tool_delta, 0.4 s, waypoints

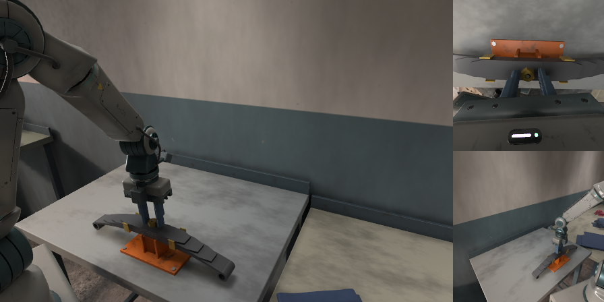R -207 466 618, 1 100 -1, 93 -1 -36, 35. Base. Camera 575, -1 41 91, 100 3 0

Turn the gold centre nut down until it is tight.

R500499500500500499465
